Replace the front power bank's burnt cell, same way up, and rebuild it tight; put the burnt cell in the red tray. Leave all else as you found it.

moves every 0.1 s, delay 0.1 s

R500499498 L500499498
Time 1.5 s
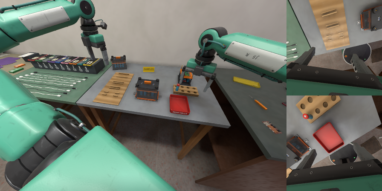C543 R563576353500600500581501442110e612533274 L440557381500600499581499442110e372522319 E535542

R501499497
R502499496 B501501502
R504499494500501500500 B502501504
R505499492 B504502505
R507499490500502500500 B505503507
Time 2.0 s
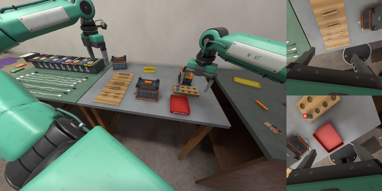C543 R563576352500600500581500441110e613533274 L439557380500600499581499442110e372522319 E535542

R508499488 B506504509
R508499485500502500500 B507504511
R510499483500503500500 B508504512
R512499481500503500500 B508505514
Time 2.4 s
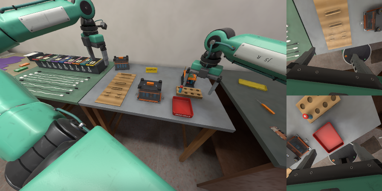C543 R566576348500600500580500440110e617533271 L439557381500600499581499442110e372522319 E535542

R513499479500503500500 B509506515
R513499477500503500500 B510507516
R514499476500503500500 B511507518
R515499475500504500500 B512507519
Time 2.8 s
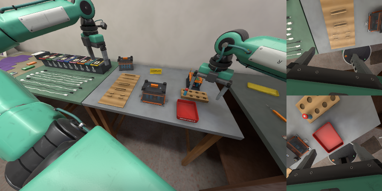C542 R572576339500600501576501435110e625533263 L439557381500600499581499442110e372522319 E535542

R515499472500504500500 B513507520
R515499471500504500500 B513508521
R515499470500504500500 B514508522
R513499470499504500500e516499474 B514508522
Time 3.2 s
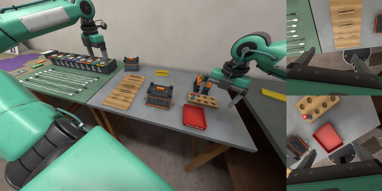C543 R578576329500600501573501432110e632534255 L439557381500600499581499442110e371522319 E535542

R514499468499505501500e515499473 B514509522
R515499467500505500500e515501471 B514509523
R514499468500505500500e514502471 B514509523
R513499467500504500500 B514509523
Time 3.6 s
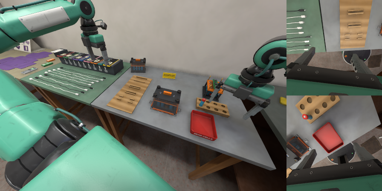C542 R584576315500600501567501426110e640534240 L439557381500600499581499442110e372522319 E535542

R512499467500504500500 B514509522
R512499467499505500500 B514508522
R512499468499504500500 B514508522
R511499468500504500500 B514508522
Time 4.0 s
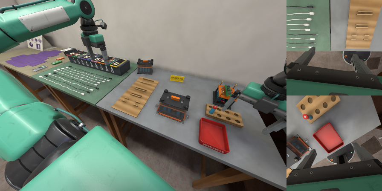C542 R590576301500600501562501422110e645535227 L439557381500600499581499442110e372522319 E535542

R509499470500504500500 B513508521
R508499471500504500500e506502472 B512508520
R508499472500504500500e505501472 B512508519
R507499473499504500500e504502474 B511507518
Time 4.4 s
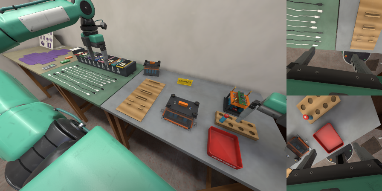C542 R594576288500600501557501418110e648536214 L439557381500600499581499442110e372522319 E535542

R507500475499503501500 B511506517
R506500476500503500500 B510505515
R505499478500503500500 B509505514
R504499481500502500500 B507505513
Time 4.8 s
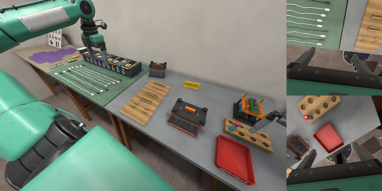C542 R597576277500600501553501415110e650538202 L439557381500600499581499442110e372522320 E535542

R503499483500502500500 B507504511
R502499486500502500500 B506504509
R503500488 B505503508
R502500491500501500500 B504502506
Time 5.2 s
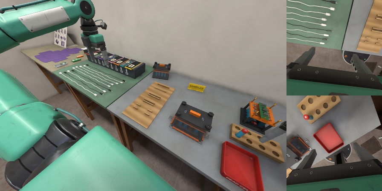C542 R598576271500600501550501413110e650539195 L439557381500600499581499442110e372522320 E535542

R501499493 B503501504
R501499495
hold
hold
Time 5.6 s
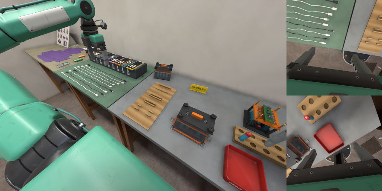C542 R599576268500600501549501413110e650540192 L439557381500600499581499442110e372522320 E535542

hold
R500500499
hold
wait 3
L500501498500501499500
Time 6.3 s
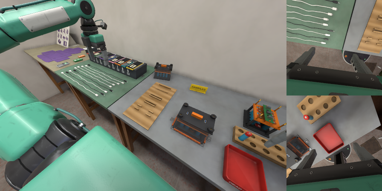C542 R599576268500600501549501413110e650540192 L439557381500600499581499442110e372522320 E535542

L499504498499502498500
L499506498499503497500
L499509497499504496500
L501511496499506495500e494516501
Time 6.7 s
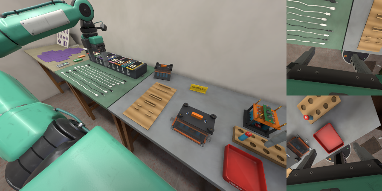C542 R599576268500600501549501413110e650540192 L439559381504600498579496439110e371525320 E535542

L503513496499507494500e495518503
L505514496498508494500e495524506
L508516495498510493500e496528508
L513517495499512492500e498531510
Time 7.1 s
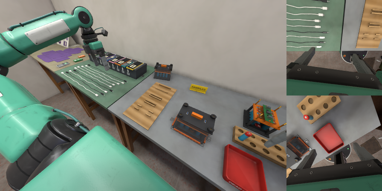C542 R599576268500600501549501413110e650540192 L441565379512599494571487430110e368534321 E535542

L517517494499514491500e501532513
L522517493499516491500e503537516
L528516492500517491500e507536519
L533514491501519490500e512535523
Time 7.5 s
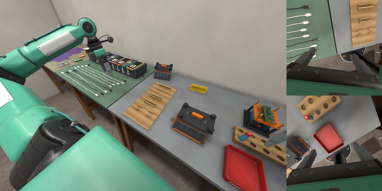C542 R599576268500600501549501413110e650540192 L450573377524597489551478417110e368548326 E535542

L538511489502521490500e516536524
Re500499500 L542508487502522491500e521533527
L545505484503524492500e526527530
L549501481504526492500e531523532
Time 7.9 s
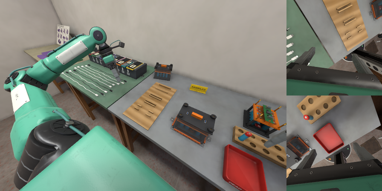C542 R599576268500600501549501413110e650540192 L464578373532593483524475406110e374562336 E535542

L549499479505526493500e535517532
L547496477506527494500e537512531
L545493474506527496500e541505531
L543491472507527498500e543497530
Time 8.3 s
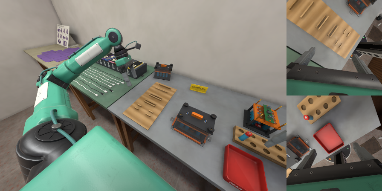C542 R599576268500600501549501413110e650540192 L487577363533591476478483404110e389569349 E535542

L539490472508527499500e543491527
L535489471508526499500e541487523
L532489471509525500500e540482520
L528490471510524502500e540478518
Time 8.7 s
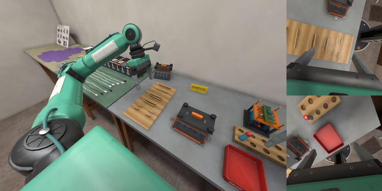C542 R599576268500600501549501413110e650540192 L504573351524594475441493419110e407566361 E535542

L524490473510522503500e538477514
L520491475509520503500e535475510
L517491477509519503500e533473507
L513492480509517504500e530475505
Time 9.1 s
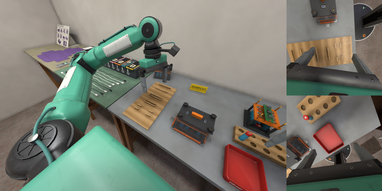C542 R599575268500600501549501413110e650539192 L514569340512598484418500443110e423555367 E535542

L510493482508514504500e526476503
L508496485507512504500e521478501
L506496488507511503500e518482500
L504496490506509502500e515485499
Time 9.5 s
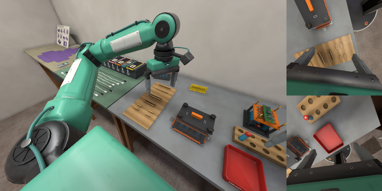C542 R599576268500600501549501413110e650540192 L518567333503600494408501461110e434545369 E535542

L503497492504506502500e511488499
L502498494503504502500e508490499
hold
L499498498500501500500
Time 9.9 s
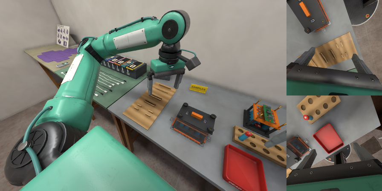C542 R599576268500600501549501413110e650540192 L520566331500600500405500469110e439539368 E535542

L499499499
hold
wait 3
L498499499
hold
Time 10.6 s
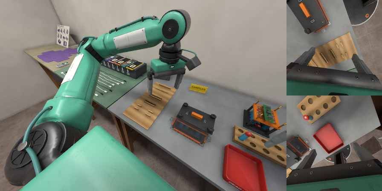C542 R599576268500600501549501413110e650540192 L520566330500600500405500470110e440538368 E535542

hold
L499499499
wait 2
E492500
E469502
E436504
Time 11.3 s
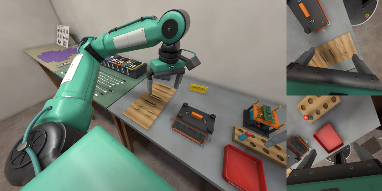C542 R599576268500600501550501413110e650540193 L519566330500600500405500470110e439538368 E535542

E404506
E383507
E379507
E393506
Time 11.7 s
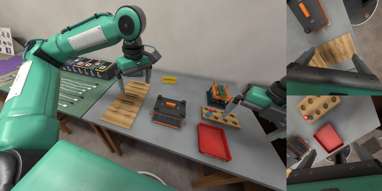C544 R580576300500600501576501436110e654539247 L484566332500600500421500439110e396538339 E515543

E421504
hold
hold
hold
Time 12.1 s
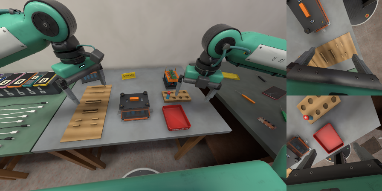C545 R549575326499600501595501469110e637539305 L448565319500600500450500414110e363538293 E493545

hold
hold
hold
hold
R504496497500510500500 L503501499500508500460e502492499
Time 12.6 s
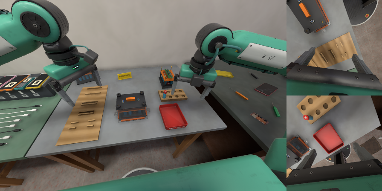C545 R546575327499600501596501471110e635539308 L446565318500600500452500412110e362538290 E492545

R510492496500522500500 L507503500500518501460e502483497
R517487493500536500500 L512505501501531501460e507487503
R521483491500547499500 L517508502501541500460e511502513
R523481491500552499500 L519510503500546500470e514512520
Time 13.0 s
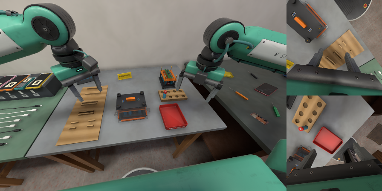C545 R552571325499600500577501436110e638538304 L450567319500600500425500434053e363533290 E492545

R522482492500551500500 L518510504500548501500e515513521
R516486493500539500500 L518510503500548501500e515501515
R511491495500526499500 L519510502500548500500e514500513
R505495497500513499500 L518509502500549500500e514507515
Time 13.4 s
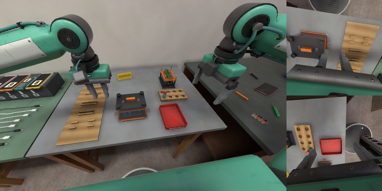C545 R560565322500600500521500402110e644537295 L458572320499600500400499500034e369536298 E492545

R501498498500504500500 L518510503500548500500e517513518
L517509504500546500500e516514517
L516509503500543500500e515514515
L512507501500533500500
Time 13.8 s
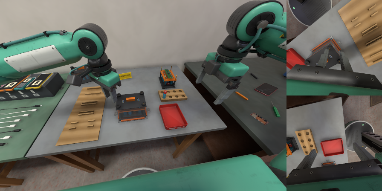C545 R561564322500600500514500401110e645537293 L466577322499600500424500565034e376540305 E492545

L508504500501523500500
L503501500501511500500
hold
R499499499
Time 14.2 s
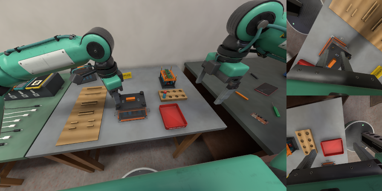C545 R561564322500600500514500401110e645537293 L469578323499600501446499584034e380543308 E492545

hold
hold
hold
R499498498
R498498498
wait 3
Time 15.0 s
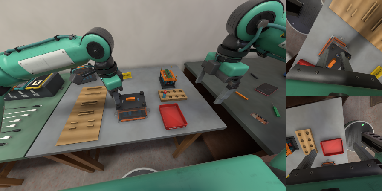C545 R560564322500600500514500401110e644537294 L469578323499600501445499584034e380543308 E492545

L500506497
L501513495499500499500
L501519496
L500522499
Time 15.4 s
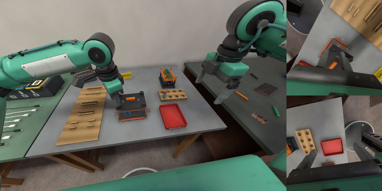C545 R560564322500600500514500401110e644537294 L470582322500600500445500584034e380545308 E492545

L499520499
L499515499
L499508499
L499502499500500500466
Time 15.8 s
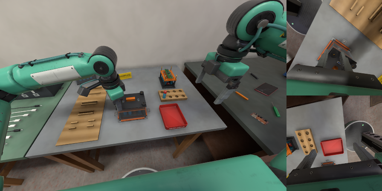C545 R561564322500600500514500401110e644537294 L470590322500600500445500584034e379550309 E492545

hold
hold
L500499499
L500499499501496500500
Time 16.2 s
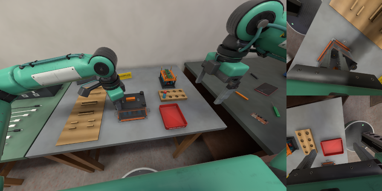C545 R561564322500600500514500401110e644537294 L470591322500600499446500584020e379551309 E492545

L500499499501476500500e500493499
L500499499500453500500
R500499498 L500499499500442499500e498489497
L499499499500440499500
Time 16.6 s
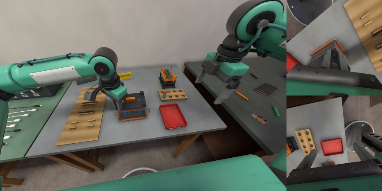C545 R561564322500600500514500401110e644537294 L470591322500600500413500550020e379548308 E492545

L499499499500440499500
L499499499500441499500e500489497
L499499499500440499500
L499499499501440499500
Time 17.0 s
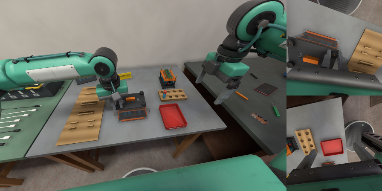C545 R561564322500600500514500401110e644537294 L470591322500600499407500463020e378544307 E492545

L499499499501441499500e499487496
L499499499500440499500
L499499499500439500500
L499499499500441500500e500488497
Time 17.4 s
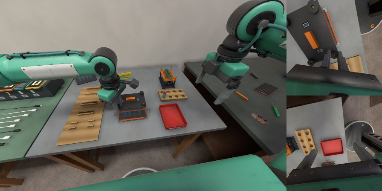C545 R561564322500600500514500401110e644537294 L470591322500600500471500404020e378538306 E492545

R499499499 L499499499500440500500
L499499498500441499500
L499499498500440499500e500486495
L499499498500441499500
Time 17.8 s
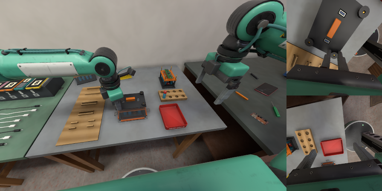C545 R561564322500600500514500401110e644537294 L470591322500600500557500418020e378533304 E492545

L499499498500440500500
L499499498500441499500e502486495
L499499498500441499500
L499499498500441499500
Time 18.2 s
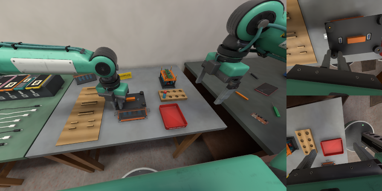C545 R561564322500600500514500401110e644537294 L470590322500600500598500482020e379526302 E492545

L500499498500441499500e503484495
L500499498500441499500
L500499498500441499500
L500499498500445499500e504484493
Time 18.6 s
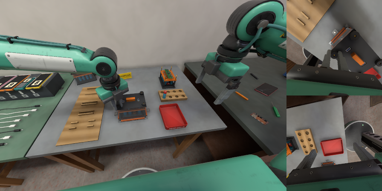C545 R561564322500600500514500401110e644537294 L470591322499600500568501573019e381519300 E492545

L500499499501465499500
L500499499501488499500
hold
hold
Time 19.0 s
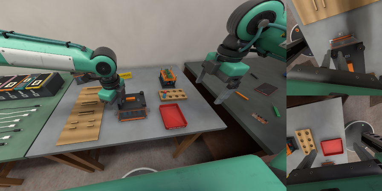C545 R561564322500600500514500401110e644537294 L469590322500600500531501595019e382514298 E492545

L500499499501500500510
hold
hold
hold
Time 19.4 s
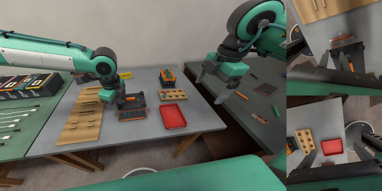C545 R561564322500600500514500401110e644537294 L470590322500600500531500595029e382514298 E492545

L499499499500504500500
L499499499500525500500
L499499499500548500500
L499500499500558500500e495518507
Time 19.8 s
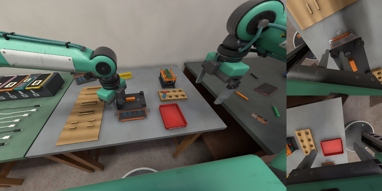C545 R561564322500600500514500401110e644537294 L470590322500600500555500584029e381516299 E492545

L499500499500559500500
L500499499500559501500
L499499498500559501500e498516506
L499499499500559500500
